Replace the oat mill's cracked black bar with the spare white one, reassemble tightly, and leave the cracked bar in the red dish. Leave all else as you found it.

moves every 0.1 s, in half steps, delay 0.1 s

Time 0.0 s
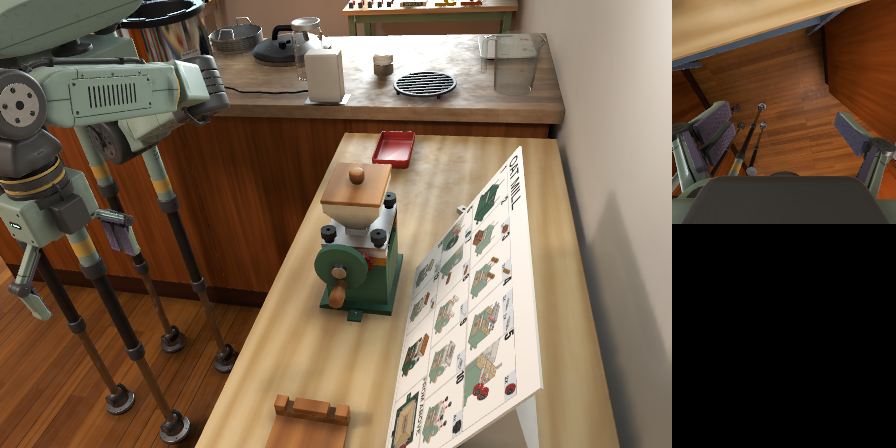C537 R412605369500600500453500412120e437575450

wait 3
B501499502
B506494511
B514487526
B522480543
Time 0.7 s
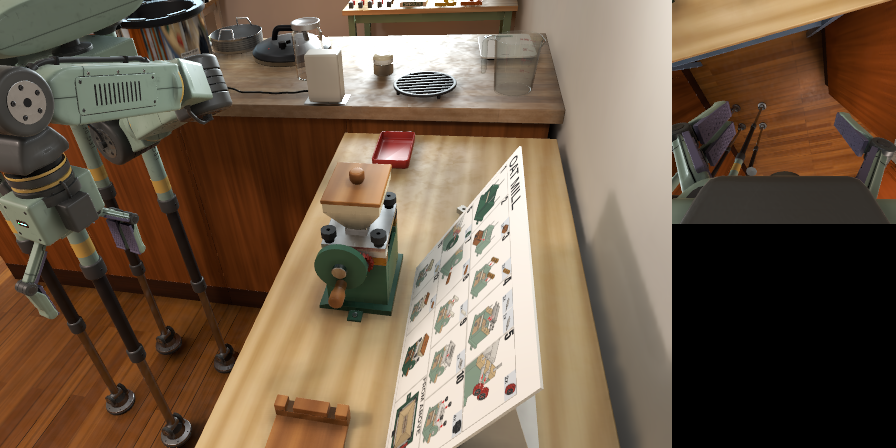C537 R418604369500600500456500410120e441575451

B529474555
B533471562
B535469566
B534470563
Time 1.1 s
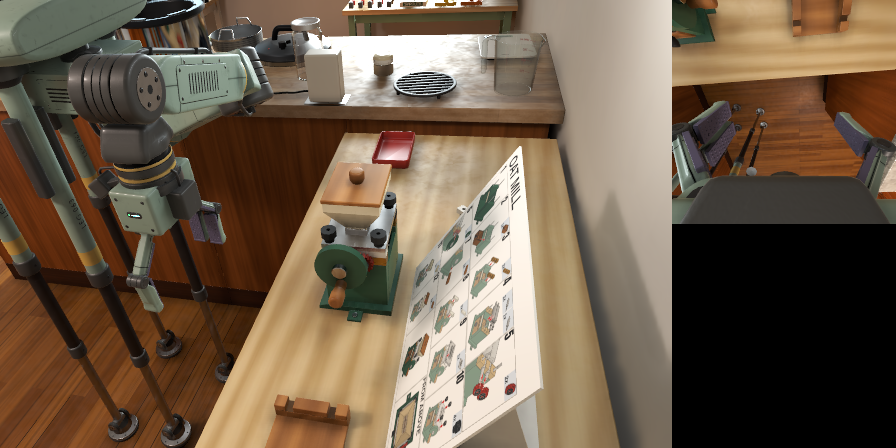C537 R453605371500600500473500404120e460575456

B530474556
B524479546
B516486531
B508493515
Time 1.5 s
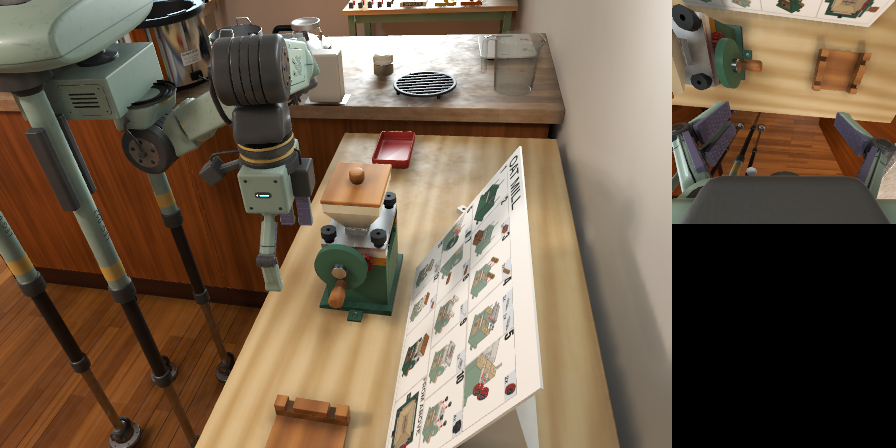C537 R478605377500600500486500401120e472575461

hold
hold
hold
hold
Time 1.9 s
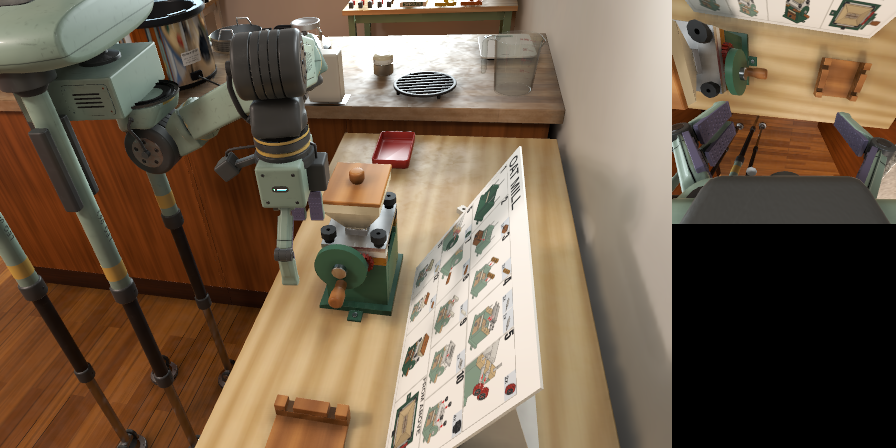C537 R480605378500600500487500401120e475575462

hold
hold
R504484509500518500500
R511468522500540500500
R521460544500566500500
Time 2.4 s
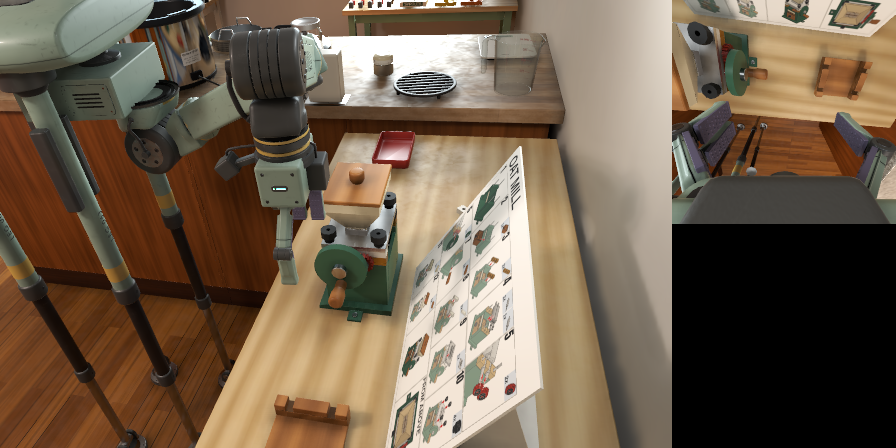C537 R481604379500600500482500402120e475575463

R530462562500588500500e513498543
R541476580500598500500e519504565
R544488590500600500500e519504577
R547496597502600501500e515502584
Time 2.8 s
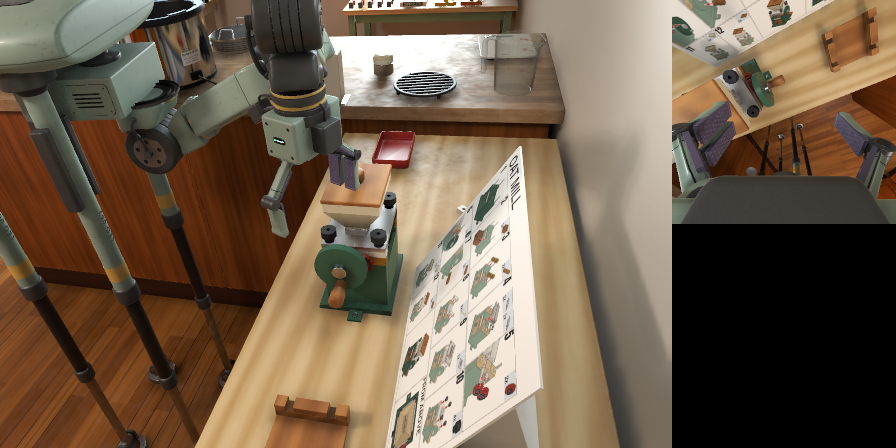C537 R488596394500600499424500435120e479576476

R546498594502598501500e507498582
R540498584500590500500e502498574
R536496575501580498500e499498564
R527498554503558499500e496496544
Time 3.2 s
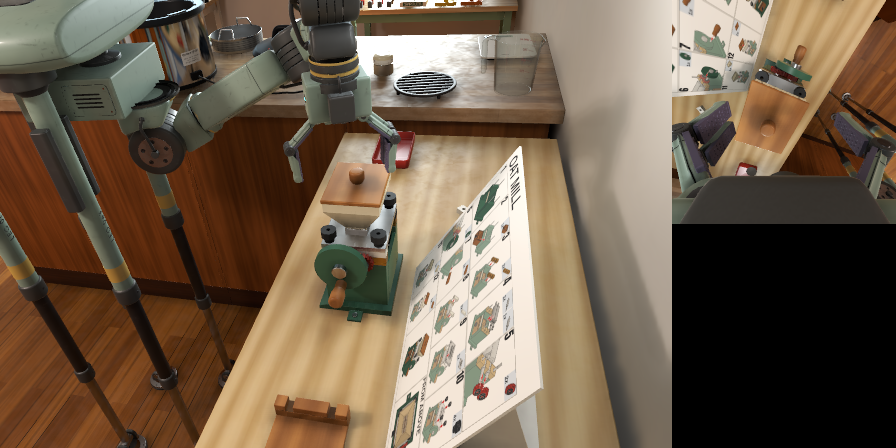C537 R497595411500600499400500492120e480576490

R517500535502538501500e497496526
R507500516500518500500
hold
hold
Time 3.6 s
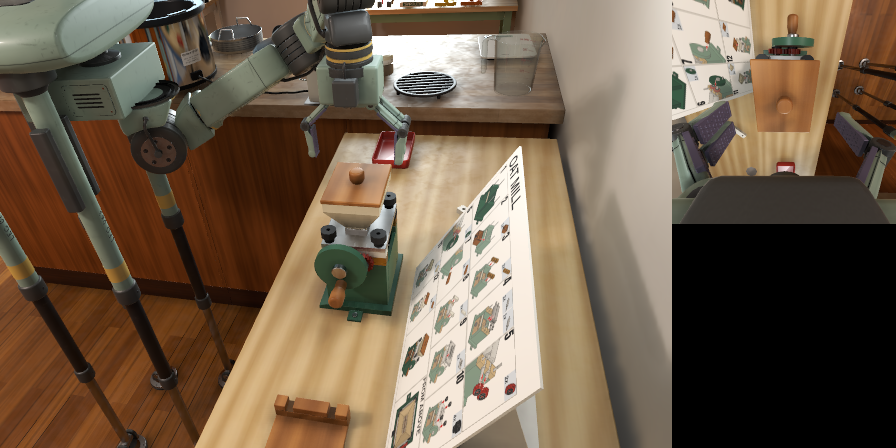C537 R501595419500600499403500524120e480575497

hold
hold
hold
hold
R499520497502502501500
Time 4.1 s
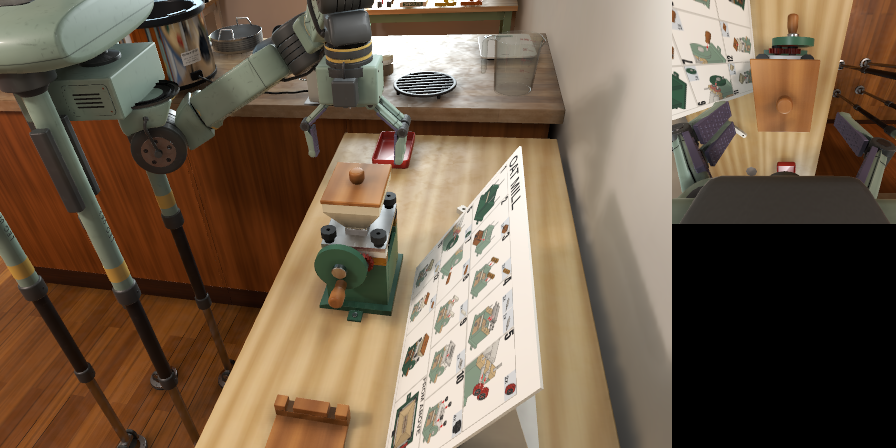C537 R501595419500600500403500523120e480575497

R497544494
R498566495
R499578497e513536521
R500570500
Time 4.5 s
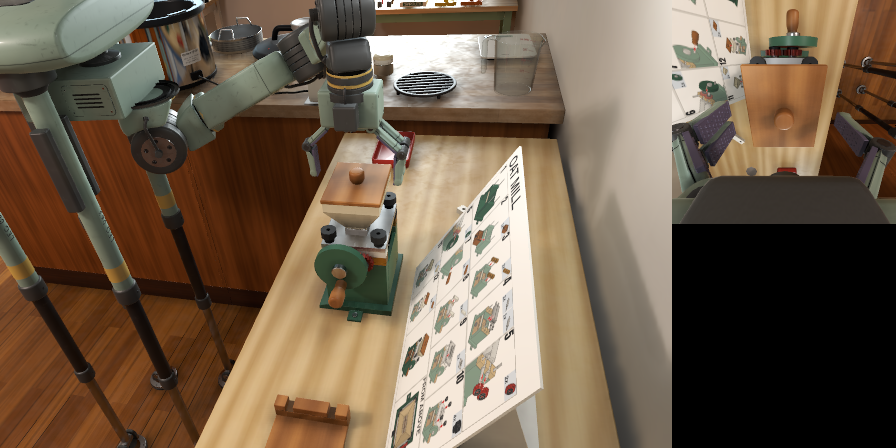C537 R501608418500600501403500524120e482582499

R500552500
R500536500
R500524500
R500514500
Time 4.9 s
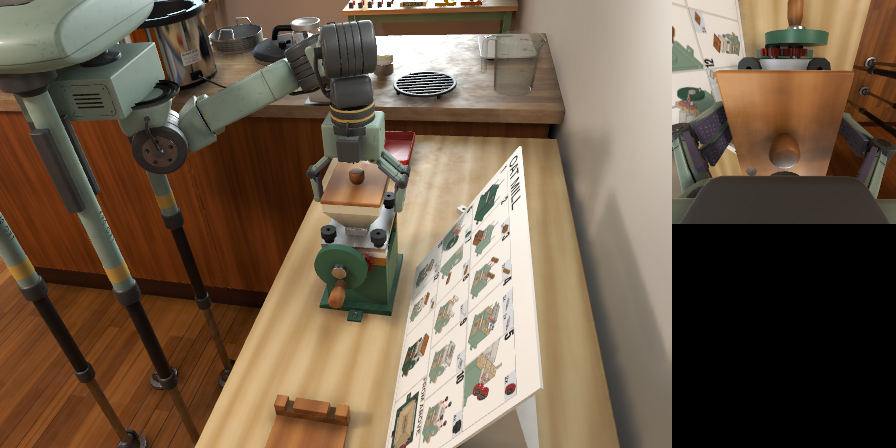C537 R501617418500600500403500524120e484586501

hold
hold
R500498500500500500460
R500498500500500500460
